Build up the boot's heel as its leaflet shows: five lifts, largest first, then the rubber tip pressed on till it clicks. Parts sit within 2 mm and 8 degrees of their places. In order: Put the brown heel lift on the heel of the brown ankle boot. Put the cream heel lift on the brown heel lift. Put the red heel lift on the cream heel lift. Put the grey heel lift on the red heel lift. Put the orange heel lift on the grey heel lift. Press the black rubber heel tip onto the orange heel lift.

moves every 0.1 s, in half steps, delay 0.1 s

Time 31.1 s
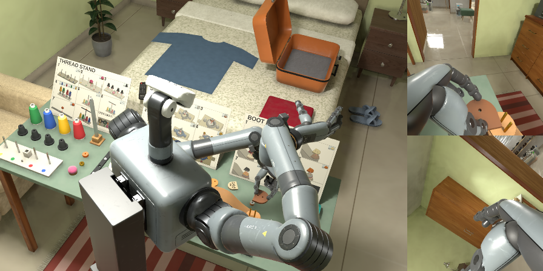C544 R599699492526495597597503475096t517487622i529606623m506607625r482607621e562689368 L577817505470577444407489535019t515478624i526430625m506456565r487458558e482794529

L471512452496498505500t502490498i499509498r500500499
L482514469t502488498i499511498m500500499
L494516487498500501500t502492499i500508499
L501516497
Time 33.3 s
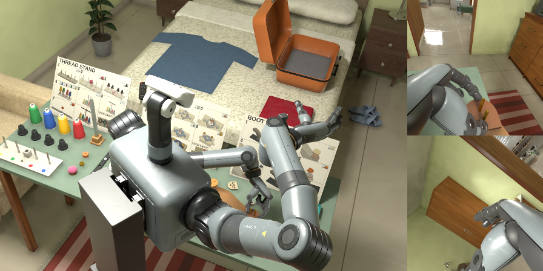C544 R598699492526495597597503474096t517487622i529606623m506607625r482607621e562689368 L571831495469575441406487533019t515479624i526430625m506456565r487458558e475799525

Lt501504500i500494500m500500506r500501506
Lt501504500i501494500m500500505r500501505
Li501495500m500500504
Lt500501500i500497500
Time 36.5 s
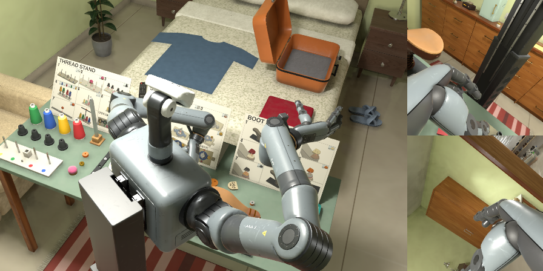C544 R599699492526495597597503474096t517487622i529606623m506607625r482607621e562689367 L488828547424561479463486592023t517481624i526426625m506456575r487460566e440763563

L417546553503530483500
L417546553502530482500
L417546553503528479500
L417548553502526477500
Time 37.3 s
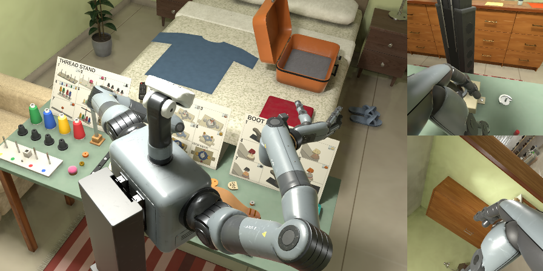C544 R599699492526495597597503475096t517487622i529606623m506607625r482607621e562689367 L455848570444583504494491599023t517481624i526426625m506456575r487460566e424756560

L418550554497520471500
L421548551494518470500
L436540541495516474500
L453532531497512481500
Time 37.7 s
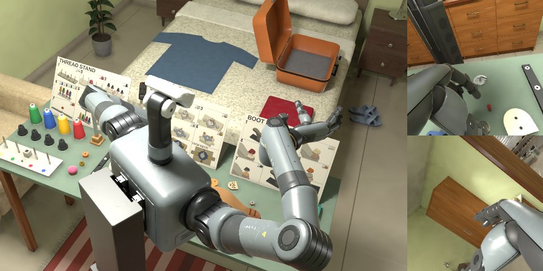C544 R598699492526495597597503475096t517487622i529606623m506607625r482607621e562689367 L437859582466594508507495600023t517481624i526426625m506456575r487460566e418754557

L476518518
L493506507501502497500
hold
hold
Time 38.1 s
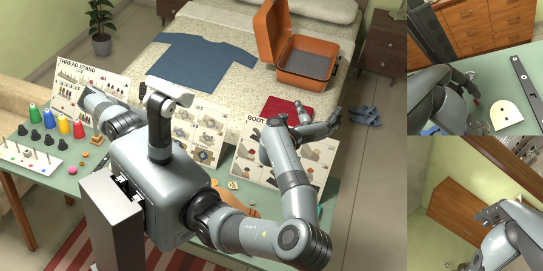C544 R599699492526495597597503475096t517487622i529606623m506607625r482607621e562689367 L434861584470595508510495599023t517481624i526426625m506456575r487460566e417755556

L479516502
L460530505498500501500
L458542506
L470544506
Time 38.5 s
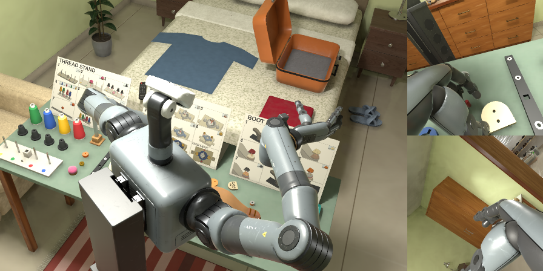C544 R599699491526495597597503474096t517487622i529606623m506607625r482607621e562689367 L429865585470595507510495599023t517481624i526426625m506456575r487460566e417757555

L484530501
hold
hold
hold
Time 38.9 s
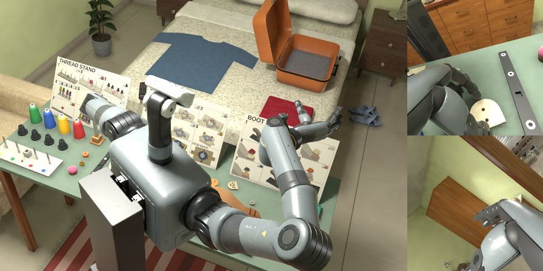C544 R599699492526495597597503474096t517487622i529606623m506607625r482607621e562689367 L426870585470595507509495599023t517481624i526426625m506456575r487460566e419761554

hold
hold
L499504503
L501504504
hold
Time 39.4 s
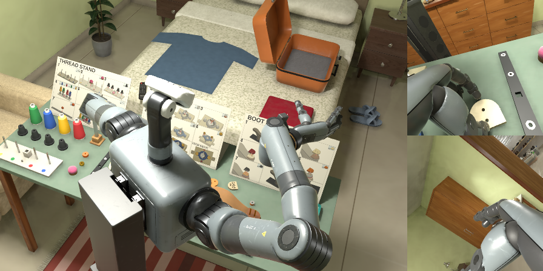C544 R598699492526495597597503474096t517487622i529606623m506607625r482607621e562689367 L426870585470595507510495599023t517481624i526426625m506456575r487460566e419761554

hold
L500502500
hold
L500504500
L500508500500498500500
L500512500
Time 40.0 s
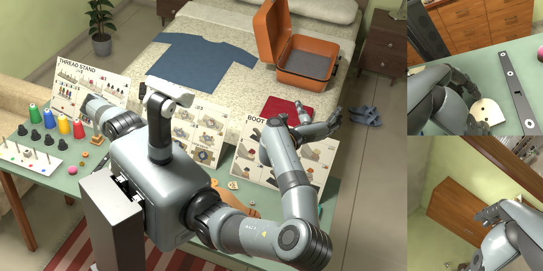C544 R599699492526495597597503474096t517487622i529606623m506607625r482607621e562689367 L426870586470595507510495599023t517481624i526426625m506456575r487460566e419761554

L500514500
hold
L501506502
Lt500497500i500503500
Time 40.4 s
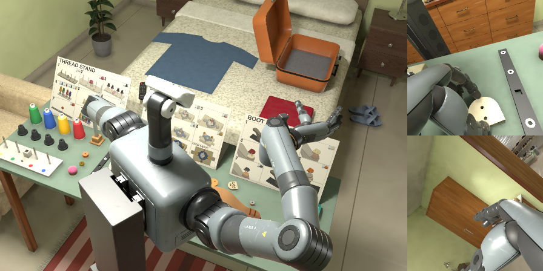C544 R599699491526495597597503474096t517487622i529606623m506607625r482607621e562689367 L426872586470595507509495600023t517481623i526426625m506456575r487460566e420763554

Lt500495500i500505500
hold
Li499506500
Lt499496500i499507500
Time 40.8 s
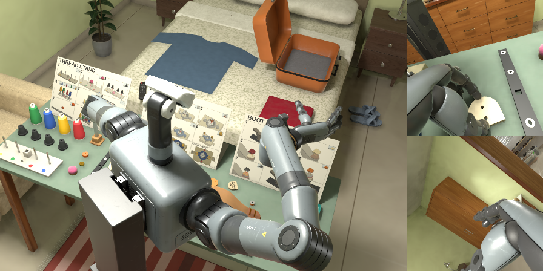C544 R599699491526495597597503474096t517487622i529606623m506607625r482607621e562689367 L426872586470595507509495600020t517479624i526428625m506456575r487460566e420763554

Lt499496500i499507500
Lt500499500
Lt500495499i499507498m500500499
Lt501490498i499511496m500500497r500500497
Lt501486497i499515495
Lm500500497r500500497
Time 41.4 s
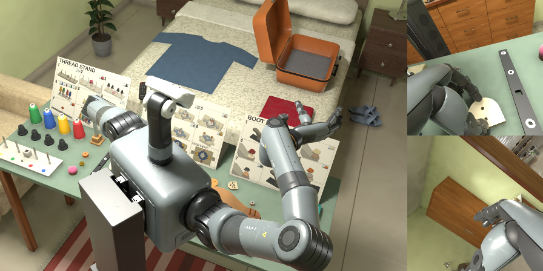C544 R599699491526495597597503474096t517487622i529606623m506607625r482607621e562689367 L426872586470595507509495600017t517478624i525431625m506456573r487460565e420763554

Lm500500497r500500497
Lm500500497r500500497
hold
Lm500500497r500500497
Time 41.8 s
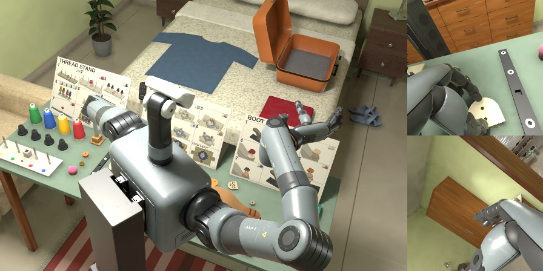C544 R599699491526495597597503474096t517487622i529606623m506607625r482607621e562689367 L426872586470595507509495600017t516478624i525432625m506456570r487460561e420763554

L500504500
L500486500
L504464499498498501500m500500497r500499498
L524444496501492509500t502490498i499511497
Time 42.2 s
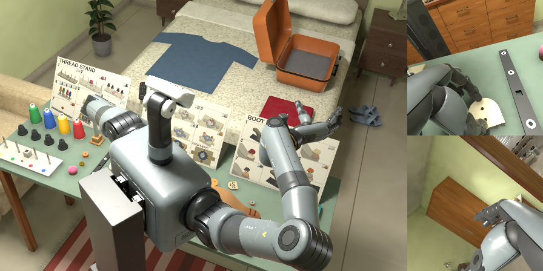C544 R599699492526495597597503474096t517487622i529606623m506607625r482607621e562689367 L426869586470595507509495600017t515478624i525432625m506456567r487460559e418759555

L548438485503486515500t502492499i499509498m500500497
L569438478504482521500t502493499i499508498m500499499r500499499
L582444474504478524500t502492499i499509498
L589446474502476525500t502490498i499510497m500499500
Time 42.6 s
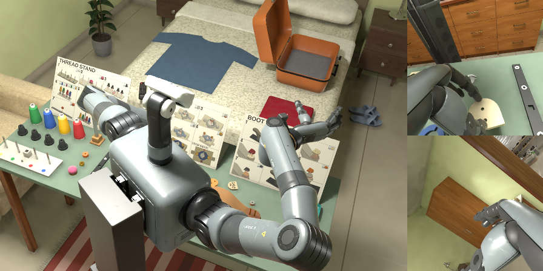C544 R598699491526495597597503474096t517487622i529606623m506607625r482607621e562689367 L435857583460591506500493600017t515478624i525432625m506456564r487458557e418754557

L588448473499474524500t503489498i499511497m500500499r500499500
L587450471499474524500t503487497i499513496
L587452471500474522500t503486497i499514496
L588454470499472520500
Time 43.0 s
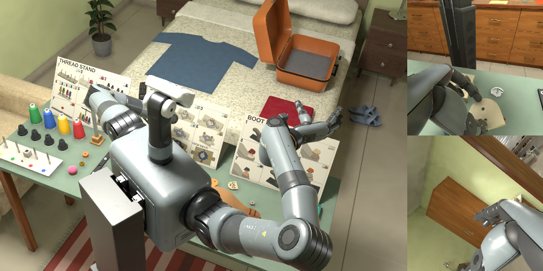C544 R599699492526495597597503474096t517487622i529606623m506607625r482607621e562689367 L456843576442581497482490598017t515478624i525433625m506455563r486457557e425755560

L590456469497472517500
L588458470496472515500
L588458470497472514500
L589462467498472511500t502488498i499512497
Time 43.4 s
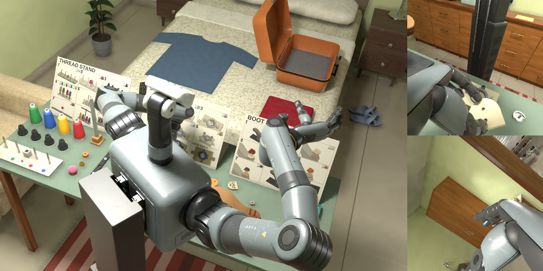C544 R599699491526495597597503474096t517487622i529606623m506607625r482607621e562689367 L472834569435574485466489593017t515478624i525433625m506455563r486457557e431758562

L589464464497472509500t502489498i499511497e536504510
L589466464497470507500t502488497i499512496e533500509
L589468464498470504500t503487497i499513496e526500507
L590470462498470501500t503486497i499514496
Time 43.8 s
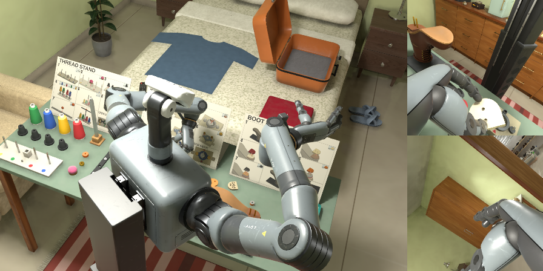C544 R599699492526495597597503474096t517487622i529606623m506607625r482607621e562689368 L491825561434569470448487584017t515478624i525433625m506455563r486457557e439760564

L589472460499470498500
L590476459501470497500
L589480457504470495500
L590482454504472492500
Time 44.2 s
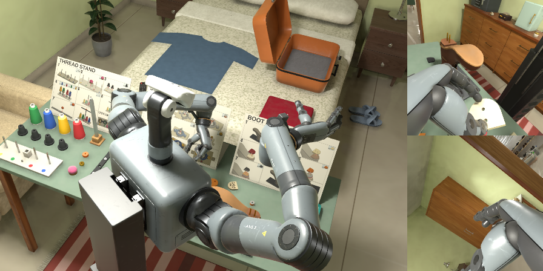C544 R599699492526495597597503474096t517487622i529606623m506607625r482607621e562689368 L514818551443568454429487569018t515478624i525433625m506455563r486457557e445763564

L589484453506472491500
L587488449511474491500
L585490448512474489500e516500502
L586492445513476487500e518500502
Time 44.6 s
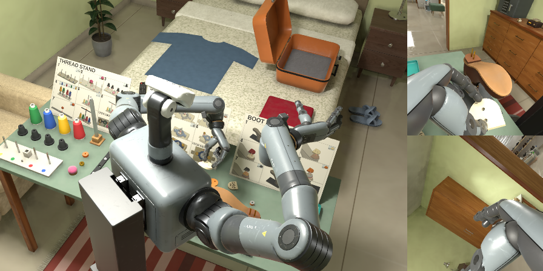C544 R599699492526495597597503474096t517487622i529606623m506607625r482607621e562689368 L534814540457574448416488553018t515478624i525433625m506455563r486457557e449765564

L587494442517478486500
L584498439519482485500
L583502437521484484500
L581504434523488484500
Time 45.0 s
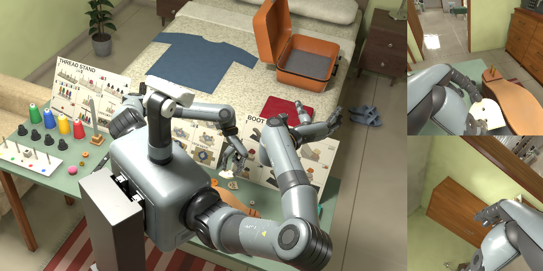C544 R599699492526495597597503474096t517487622i529606623m506607625r482607621e562689368 L553813528471583452408491539018t515478624i525433625m506455563r486457557e457767563

L578506429526492485500
L574510427528496484500
L569512427527500482500
L556510436523502484500
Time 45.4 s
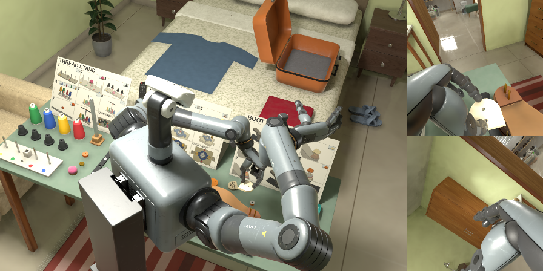C544 R599699492526495597597503474096t517487622i529606623m506607625r482607621e562689368 L568814515481592465406493532018t515478624i525433625m506455563r486457557e467770561

L538510453518504488500
L519508475512502492500
Lt502488498i499511497
Lt502492499i499507498
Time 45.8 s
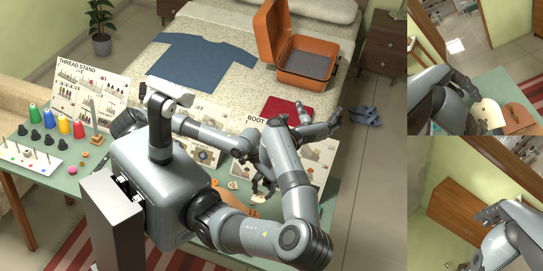C544 R599699491526495597597503474096t517487622i529606623m506607625r482607621e562689368 L577815505488597478406496533018t515478624i525433625m506455563r486457557e476773557

Lt502493499i500506498m500500501
L498504497r500501501
L491506482497494499500m500500502
L479510466494488502500
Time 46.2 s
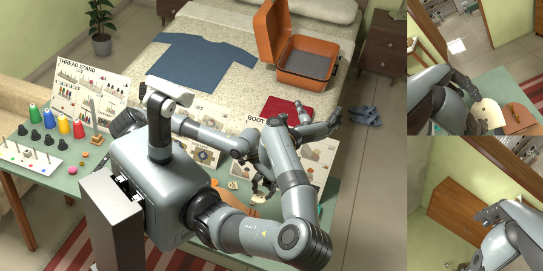C544 R599699492526495597597503474096t517487622i529606623m506607625r482607621e562689368 L577816505489597478406496533018t516478624i525433625m506455564r486457557e476773557

L471514457494486502500
L471514457494488502500
L481516472496492501500r500500501
L492518488498496501500
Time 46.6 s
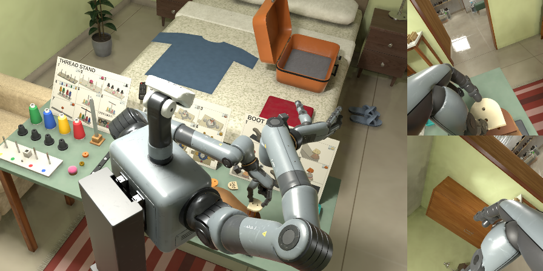C544 R599699491526495597597503475096t517487622i529606623m506607625r482607621e562689368 L572818497490596473403497524018t516478624i525433625m506455565r487458558e471778554

L501516497
L502514499
hold
hold
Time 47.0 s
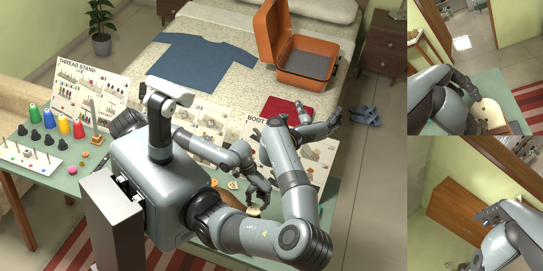C544 R599699492526495597597503474096t517487622i529606623m506607625r482607621e562689368 L571821495490595472403496523018t516478624i525433625m506455565r487458559e470780553

hold
hold
hold
L501502497
hold
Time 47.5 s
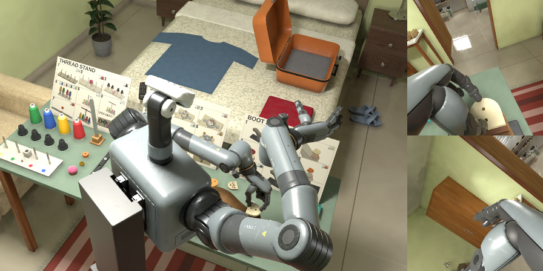C544 R599699492526495597597503474096t517487622i529606623m506607625r482607621e562689368 L571821495490595472403496523018t516478624i525433625m506455565r487458559e470780553

hold
L499516498
L499530498
L499536498i500507499
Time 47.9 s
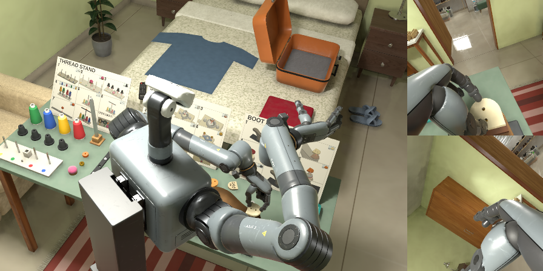C544 R599699492526495597597503474096t517487622i529606623m506607625r482607621e562689368 L571822495490595472403496523018t515478624i525433625m506455565r487458559e470780553

L499534498t502491498i499509498r500500499
L499528498t502490498i499510497m500500499
L499520498t502488498i499511497
Lt502487497i499512496r500499499
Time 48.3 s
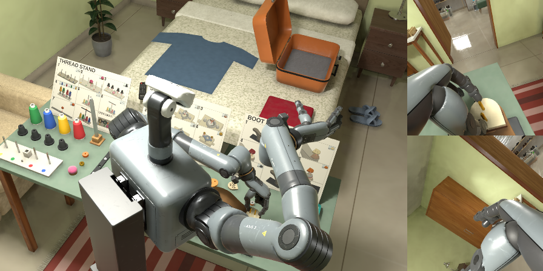C544 R599699492526495597597503474096t517487622i529606623m506607625r482607621e562689368 L571828495490595472403496523018t515478624i525433625m506455565r487458558e470782551

Lt503485497i499513496m500500499
L499508498
Li499514496
Lt502486497
Lt502490498i499509497m500500502r500501502
Lt502498499i500499499m500501507r500501505
Lt502504500i501493500m500500508r500503507
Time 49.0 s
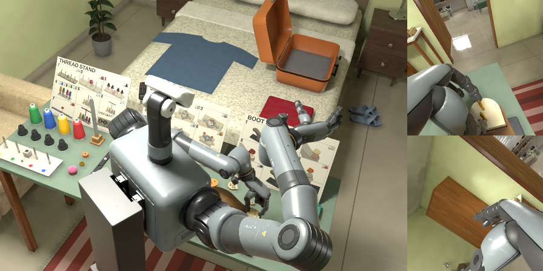C544 R598699492526495597597503474096t517487622i529606623m506607625r482607621e562689368 L571829495490595472403497523018t515478623i525433625m506455564r486457557e470782551

Lt502505500i501492500m500500506r500502507
Li501492501m500500505r500501505
Lt501505501i501497500
hold
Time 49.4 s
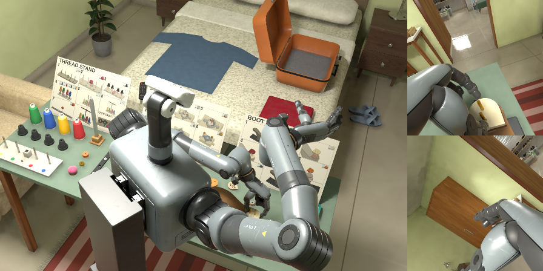C544 R599699491526495597597503474096t517487622i529606623m506607625r482607621e562689367 L571829495490595472403496523024t517481623i526424625m506456574r487460566e470782551

Lt500504501
L498500501
L498496501
hold
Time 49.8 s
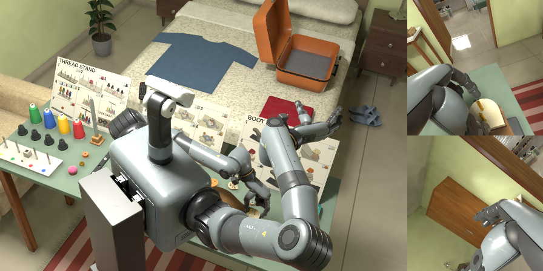C544 R599699491526495597597503474096t517487622i529606623m506607625r482607621e562689367 L571829495490595472403496523027t517484624i526424625m506456575r487460567e470782551

Lt500499499
Lt500498499
hold
L500498500
L500478500
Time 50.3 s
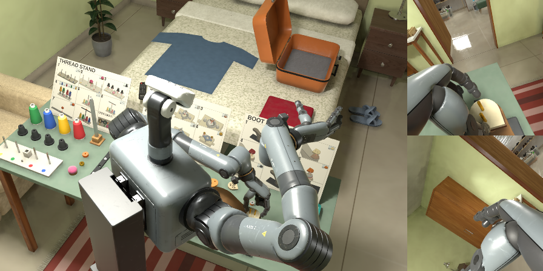C544 R599699491526495597597503474096t517487622i529606623m506607625r482607621e562689367 L571828495490595472403496523026t517483623i526424625m506456575r487460567e470782551

L501456502t500498500i500502500e508476519
L502446511495504503500e511466527
L503448522487510506500t500494499i500506499m500500498r500500498
L502470539482518509500t499501500i500499500m500500501r500500501
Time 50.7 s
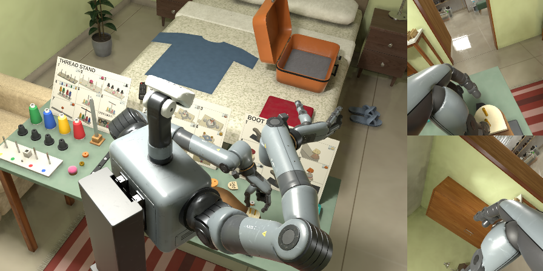C544 R599699491526495597597503474096t517487622i529606623m506607625r482607621e562689368 L571818496488594470403496525024t517481623i526426625m506456575r487460566e471776556

L497494553480524513500t500496500i500504500m500500499r500500499
L491510559478526514500t500500501i500499501m500500501r500500501
L486518562478528514500t500497500i500503500
L477526563482530512500t500501500i500499500
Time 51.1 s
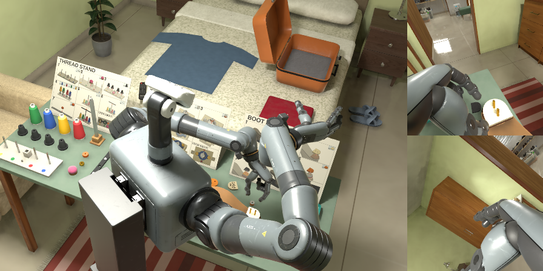C544 R599699492526495597597503474096t517487622i529606623m506607625r482607621e562689368 L570816505476589461408493540020t517479623i526429625m506456574r487460566e473772559

L468532564484530513500
L461540564487532513500
L455546566489534512500
L450552565492534513500
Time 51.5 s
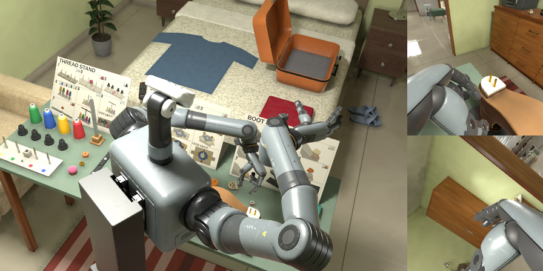C544 R599699491526495597597503474096t517487622i529606623m506607625r482607621e562689368 L562822519458581458421491560021t517479623i526428625m506456575r487460567e477771558

L446556563493534512500
L441560556493536512500
L437564549496536512500
L432566543499536510500
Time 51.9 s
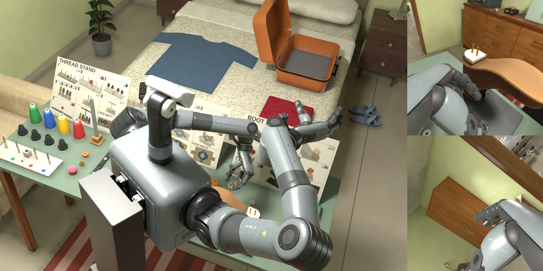C544 R599699492526495597597503474096t517487622i529606623m506607625r482607621e562689368 L548835534440573466442490581021t517480623i526428625m506456575r487460567e484772554

L428566536500538507500
L426568526500538507500
L423570515500538507500
L421570504502536506500
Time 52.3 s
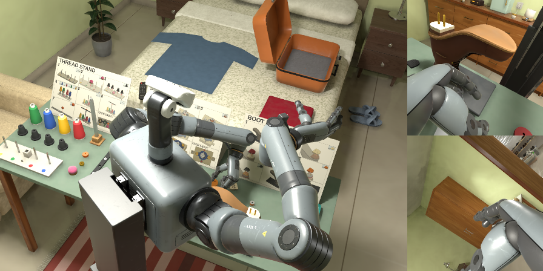C544 R599699492526495597597503474096t517487622i529606623m506607625r482607621e562689368 L534847541431570481463489592021t517480623i526428625m506456575r487460567e487775551

L423566493502534503500e478516500
L437552489502528503500e477512501
L453538488501520502500
L477522491500510500500
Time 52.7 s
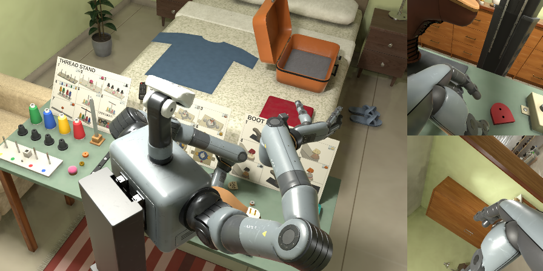C544 R599699492526495597597503474096t517487622i529606623m506607625r482607621e562689368 L518860541426567499487488598021t517480623i526428625m506456575r487460567e484779549

L493510497500504500500
hold
hold
hold
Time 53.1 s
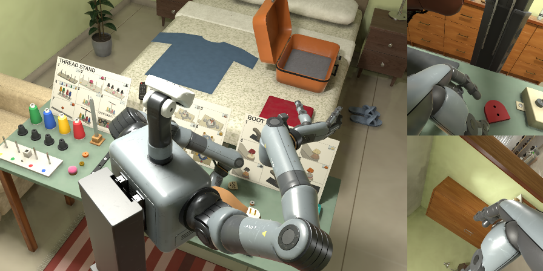C544 R599699492526495597597503474096t517487622i529606623m506607625r482607621e562689368 L515863540426567503492488599021t517480623i526428625m506456575r487460567e482780548

hold
L501502502
hold
L503504501
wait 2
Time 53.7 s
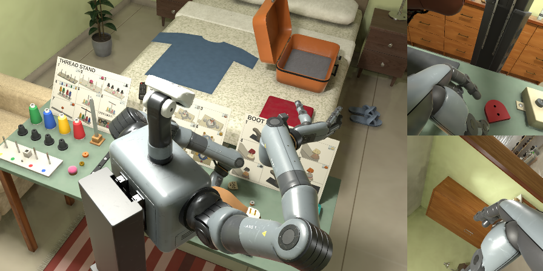C544 R599699492526495597597503474096t517487622i529606623m506607625r482607621e562689368 L516863540426567503492488599021t517480623i526428625m506456575r487460567e482780548

hold
L484508494
L465516487
L450522483
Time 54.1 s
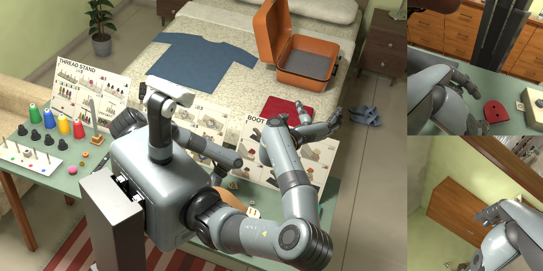C544 R599699491526495597597503474096t517487622i529606623m506607625r482607621e562689368 L513864539426567503492488599021t517480623i526428625m506456575r487460567e481781548

L445526479
L456532484
L474534491501498502500
L489522495
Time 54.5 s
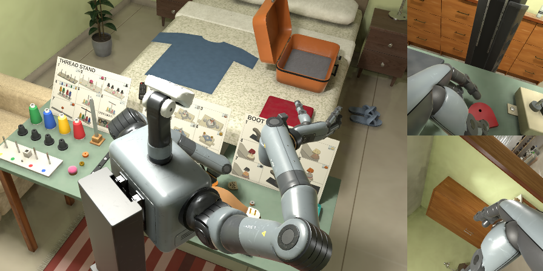C544 R598699492526495597597503475096t517487622i529606623m506607625r482607621e562689368 L503869536426567503492487599021t517480623i526428625m506456575r487460567e472783550

L499510498500500500500
hold
L500502500
hold
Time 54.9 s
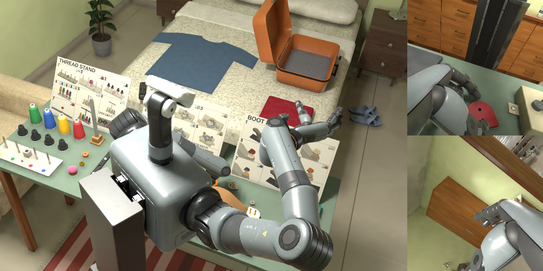C544 R599699492526495597597503474096t517487622i529606623m506607625r482607621e562689368 L503871535425567503492487599021t517480623i526428625m506456575r487460567e472784549

hold
L501506502
L501510502
L502514499
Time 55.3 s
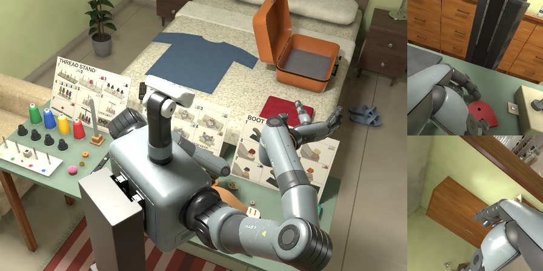C544 R599699492526495597597503474096t517487622i529606623m506607625r482607621e562689368 L502871535425567503492487599021t517480623i526428625m506456575r487460567e472784549

L500514500
hold
hold
Lt499498500i500502500
Lt499496500i499504500
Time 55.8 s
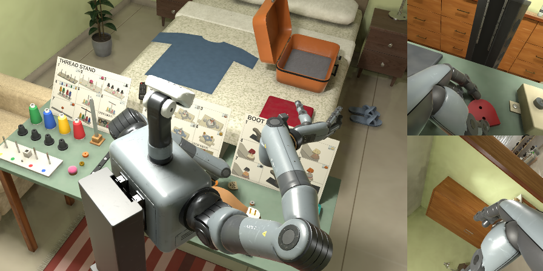C544 R599699491526495597597503474096t517487622i529606623m506607625r482607621e562689368 L502873535426567503492487599020t517479623i526428625m506456575r487460567e473785548

hold
Lt500496500i500505500
Lt499496500i499505500
Li499506500
Lt499500500i500503500
Lt500496499i500505498
